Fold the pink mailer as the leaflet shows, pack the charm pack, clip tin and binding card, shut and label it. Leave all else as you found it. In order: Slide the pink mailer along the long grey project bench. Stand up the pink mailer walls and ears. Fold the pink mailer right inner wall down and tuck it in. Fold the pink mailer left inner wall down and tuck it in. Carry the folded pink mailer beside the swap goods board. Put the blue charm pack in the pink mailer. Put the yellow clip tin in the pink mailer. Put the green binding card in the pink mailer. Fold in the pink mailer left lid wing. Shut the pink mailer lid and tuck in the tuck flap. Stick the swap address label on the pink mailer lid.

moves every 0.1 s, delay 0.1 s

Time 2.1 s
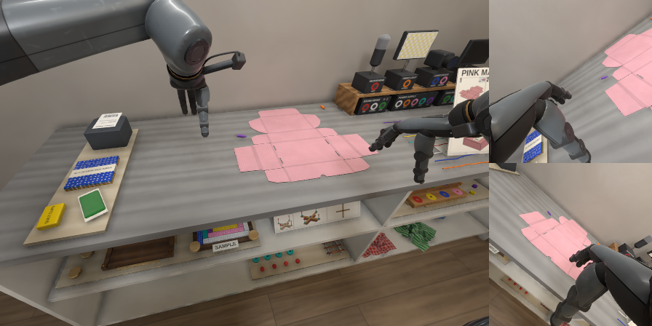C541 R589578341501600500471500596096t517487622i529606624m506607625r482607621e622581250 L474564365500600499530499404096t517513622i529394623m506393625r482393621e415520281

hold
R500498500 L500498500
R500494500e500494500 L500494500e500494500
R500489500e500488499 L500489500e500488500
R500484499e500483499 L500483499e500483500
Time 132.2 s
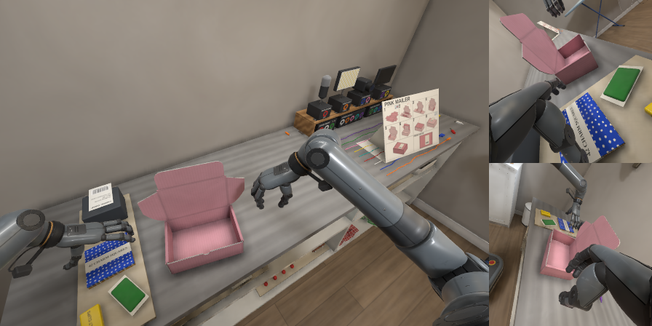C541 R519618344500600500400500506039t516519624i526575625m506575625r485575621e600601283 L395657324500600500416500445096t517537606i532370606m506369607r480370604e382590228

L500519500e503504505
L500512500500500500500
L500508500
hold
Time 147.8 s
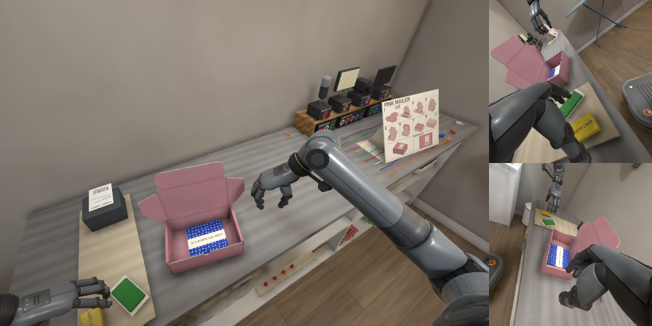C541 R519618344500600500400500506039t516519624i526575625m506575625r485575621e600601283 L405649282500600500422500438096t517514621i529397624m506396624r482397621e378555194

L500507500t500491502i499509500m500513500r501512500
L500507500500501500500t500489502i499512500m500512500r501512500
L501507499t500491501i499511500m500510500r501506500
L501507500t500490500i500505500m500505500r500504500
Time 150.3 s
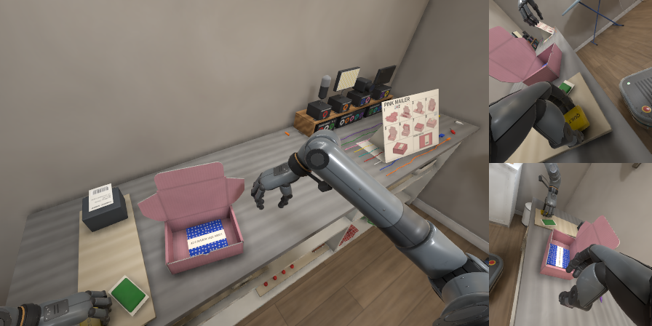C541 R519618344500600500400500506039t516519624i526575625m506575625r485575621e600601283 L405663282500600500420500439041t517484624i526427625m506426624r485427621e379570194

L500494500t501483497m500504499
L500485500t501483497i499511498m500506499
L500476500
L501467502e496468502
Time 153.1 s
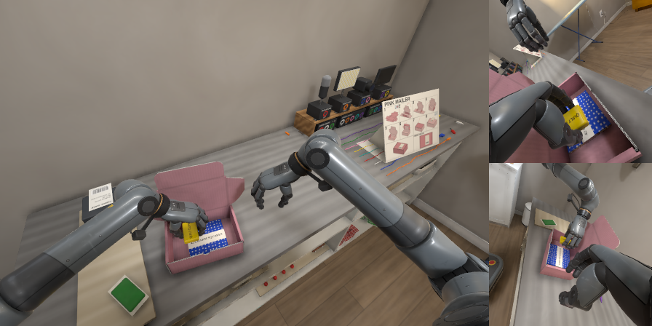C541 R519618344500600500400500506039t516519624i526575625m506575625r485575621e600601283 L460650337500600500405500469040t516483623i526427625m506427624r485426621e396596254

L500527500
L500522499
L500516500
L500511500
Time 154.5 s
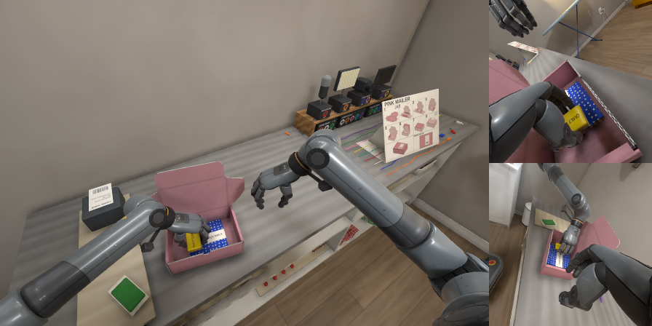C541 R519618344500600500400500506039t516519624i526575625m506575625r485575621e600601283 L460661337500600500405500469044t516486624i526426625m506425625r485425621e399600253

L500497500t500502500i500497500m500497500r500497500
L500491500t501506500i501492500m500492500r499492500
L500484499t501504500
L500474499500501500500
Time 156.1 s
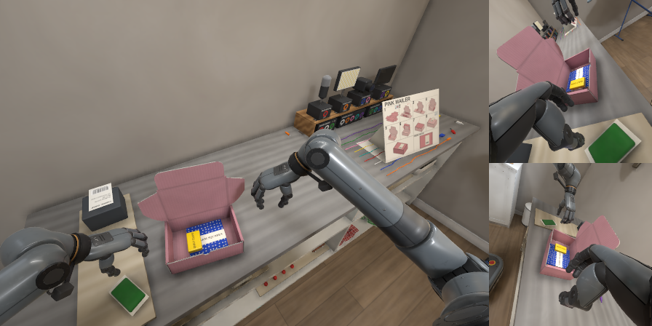C540 R519618344500600500400500506039t516519624i526575625m506575625r485575621e600601283 L423643307500600500439500420057t517490624i527417625m506417625r484417621e378578207

L496505468500489500500
L498503483
L499502495499498501500
hold
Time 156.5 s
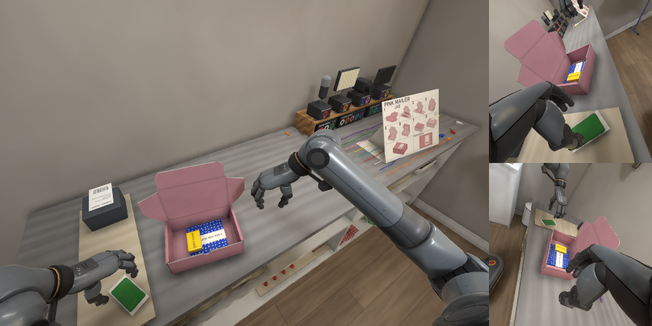C540 R519618344500600500400500506039t516519624i526575625m506575625r485575621e600601283 L421644299500600500448500415057t517490624i527417625m506417625r484417621e379574198

hold
L500508500t500502500i500498500m500498500r500498500
L499517499t500507500i501493500m500493500r499493500
L499526499
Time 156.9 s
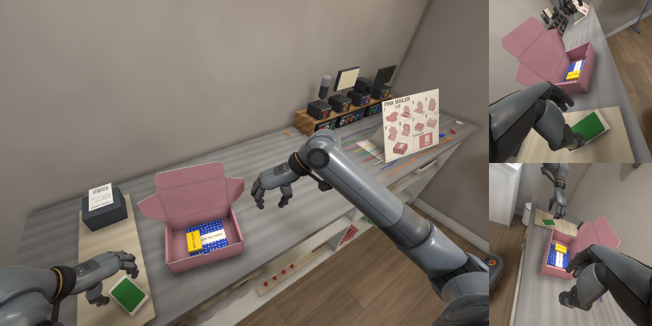C540 R519618344500600500400500506039t516519624i526575625m506575625r485575621e600601283 L421648299500600500448500415061t517492624i527414625m506414625r484414621e379576198

L499531499
L499528499500501500500i500499500r500499500
L499523499
L500516500
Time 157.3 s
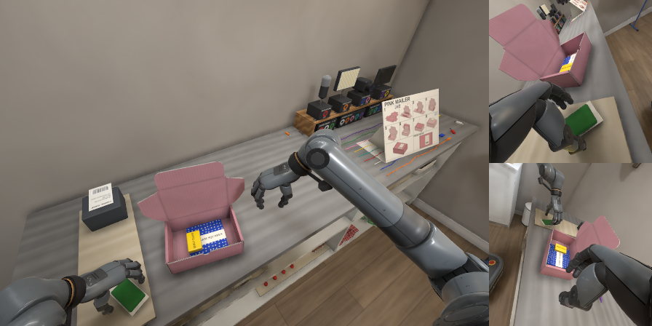C541 R519618344500600500400500506039t516519624i526575625m506575625r485575621e600601283 L421660298500600500447500415070t517497624i527410625m506410625r484410621e382583198

L501510500
L500505500
hold
hold
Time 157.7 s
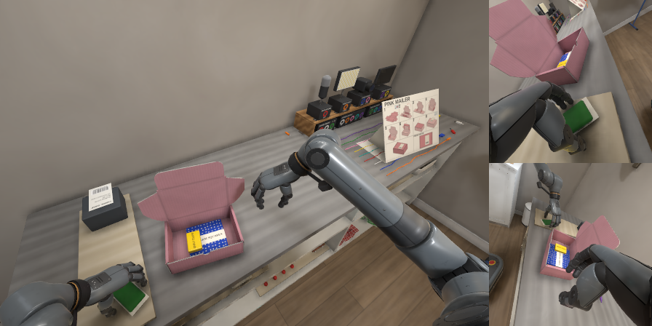C541 R519618344500600500400500506039t516519624i526575625m506575625r485575621e600601283 L421663298500600500447500415070t517497624i527410625m506410625r484410621e383585199

hold
L500500500t500494500i499506500m500506500r501506500
L500501500t500489500i499511500m500511500r501511500
L500502500t500488500i499512500m500512500r501512500
Lt500489500i499512500m500512500r501512500
L500501500t500495500i500503500m500503500r500505500
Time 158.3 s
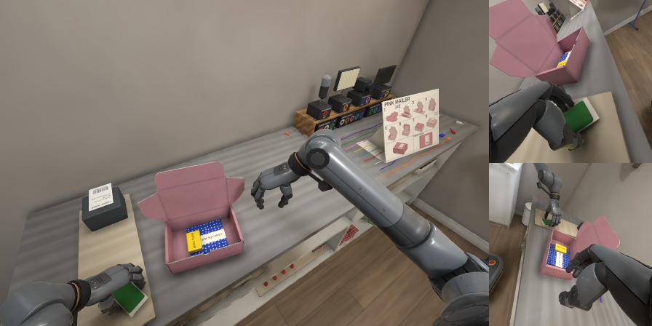C541 R519618344500600500400500506039t516519624i526575625m506575625r485575621e600601283 L421663298500600500447500415050t517487624i527421625m506420625r485421621e383586199

L500501499t500497500m500500499r500501500
Lt501491499i500503499m500500499r500501500
Lt501487498i500506499m500502499
L500498500
L500494500t501486498i499509499m500506499
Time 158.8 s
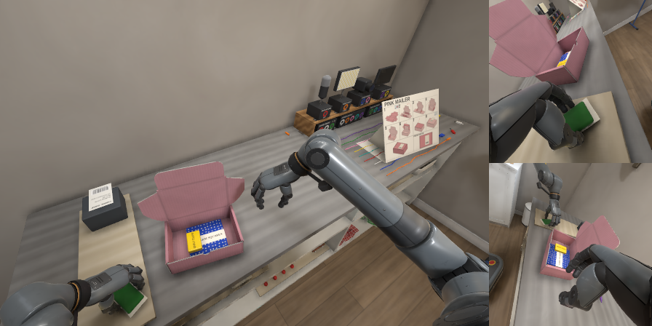C540 R519618344500600500400500506039t516519624i526575625m506575625r485575621e600601283 L421663298500600500447500415048t517486623i526422625m506421624r485422621e383585199

L500484500t501491499i499507499m500505499
L501474500m500504500
L503465502500501500500
L508461506500503499500
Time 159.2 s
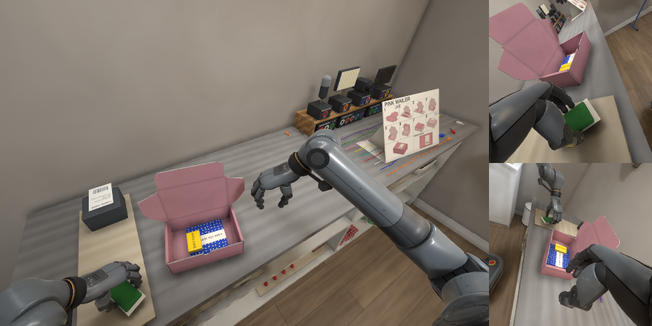C541 R519618344500600500400500506039t516519624i526575625m506575625r485575621e600601283 L421655298500600500447500415047t517486623i526423624m506422624r485423621e380579198

L520466515500508500500
L533474525500512500500
L542484532500515500500
L546492536500517500500
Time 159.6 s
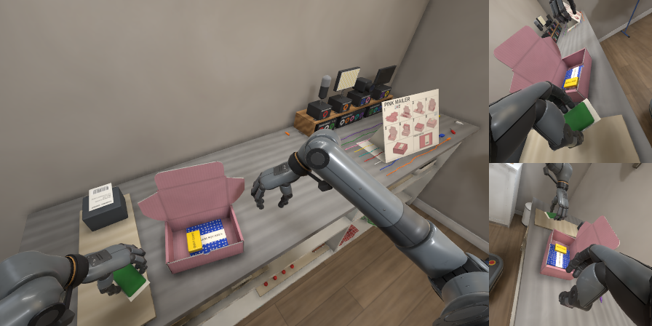C540 R519618344500600500400500506039t516519624i526575625m506575625r485575621e600601284 L431642306500600500437500423047t517486623i526423624m506422625r485423621e379583211

L548497537500518500500
L549499537500518499500
L550501536500517499500
L549501536501517500500
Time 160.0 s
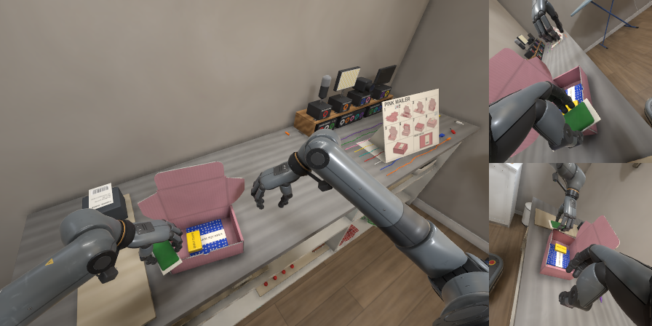C541 R519618344500600500400500506039t516519624i526575625m506575625r485575621e600601283 L452641322500600499419500442047t517486623i526423624m506422625r485423621e386593237

L548501536501517500500t499491499i500505500r500502499
L547501535501517500500
L539501528500513500500
L527500520500509500500
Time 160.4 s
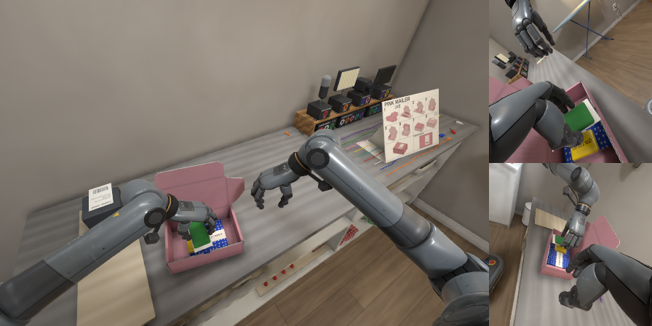C541 R519618344500600500400500506039t516519624i526575625m506575625r485575621e600601283 L472642337500600500407499464047t516486623i526423625m506422625r485423621e400595260

L513499510501505499500t501489499i500506499
L504499503
Lt501487499i500507499m500504499
L499500499
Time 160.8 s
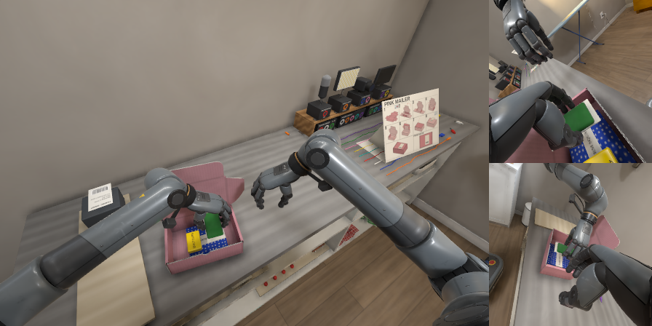C541 R519618344500600500400500506039t516519624i526575625m506575625r485575621e600601283 L477642341500600500405500470047t516486623i526423625m506422625r485423621e403595264

hold
hold
L501505503
L501511506
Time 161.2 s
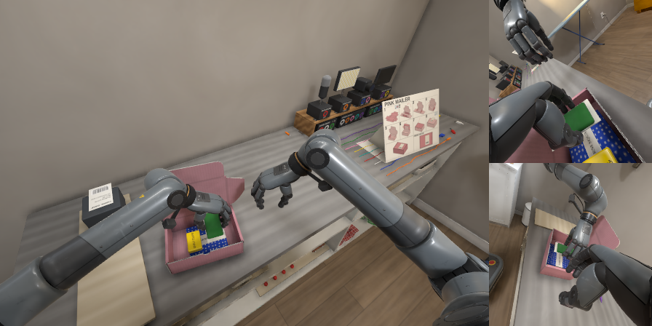C541 R519618344500600500400500506039t516519624i526575625m506575625r485575621e600601283 L477642341500600500405500470046t516486624i526423625m506422624r485423621e403595264

L501519507
L501525506
L501528503
L500527501
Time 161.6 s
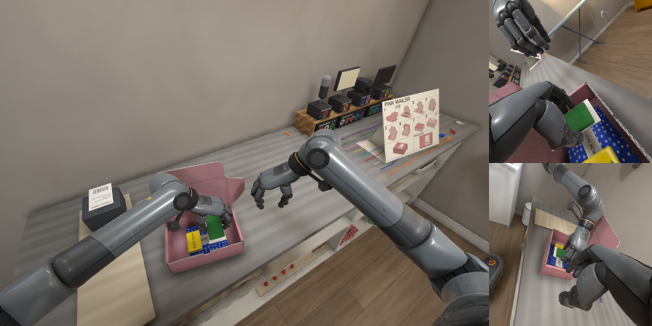C541 R519618344500600500400500506039t516519624i526575625m506575625r485575621e600601283 L477651344500600500405500470046t516486624i526423625m506422624r485423621e407598264

L500522500
L500517500
L500512500
L500508499
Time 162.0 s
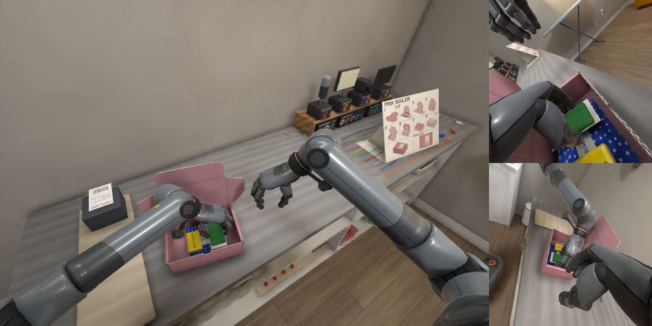C541 R519618344500600500400500506039t516519624i526575625m506575625r485575621e600601283 L477660344500600500405500470046t516486624i526423625m506422624r485423621e409600264

hold
L500501500
L500500500
hold
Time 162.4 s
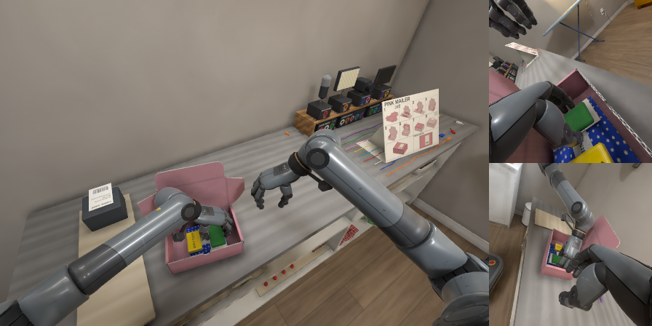C541 R519618344500600500400500506039t516519624i526575625m506575625r485575621e600601283 L477662344500600500405500470046t516485624i526423625m506422624r485423621e409601264

Lt501490499i500505500m500503500r500501500
L500499500t500497500i500502500m500501500
Lt500501500i500499500m500499500r500499500
L500498500t500501500i500499500m500499500r500499500
L500498500t500502500i500498500m500498500r500497500
L500498500t500502500i500498500m500497500r500497500
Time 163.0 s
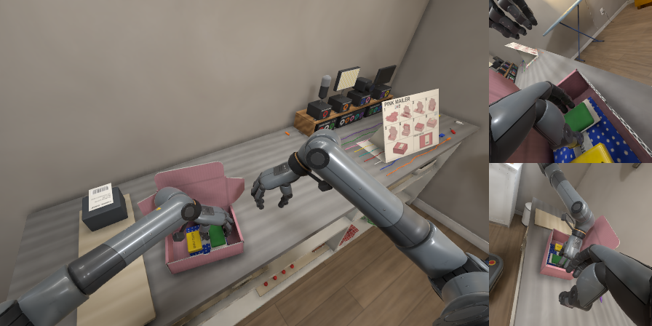C541 R519618344500600500400500506039t516519624i526575625m506575625r485575621e600601283 L477661344500600500405500470049t516487624i526422625m506421625r485422621e409600264

L500496500t500505500i501494500m500494500r499494500
L500490500t500507500i501491500m500492500r499492500
L500482500
L500472499
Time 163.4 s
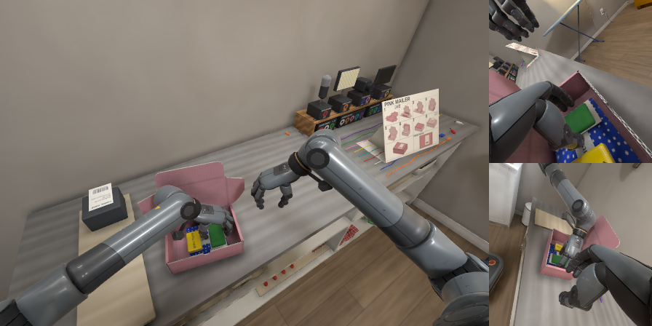C541 R519618344500600500400500506039t516519624i526575625m506575625r485575621e600601283 L477658344500600500405500470062t516493624i527414625m506414625r484415621e408599264

L500466499r500498500
L500469500
L500476500
L499487500t501500500
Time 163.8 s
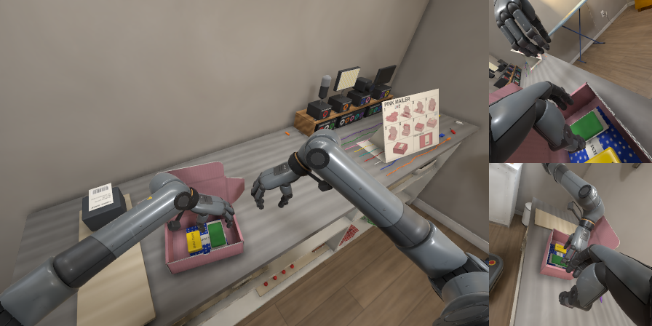C540 R519618344500600500400500506039t516519624i526575625m506575625r485575621e600601283 L478645344500600500405500470066t516495624i527412625m506412625r484412621e405596265

L500496500
hold
hold
L490499496500499499500t500498500i500502500m500503500r500503500
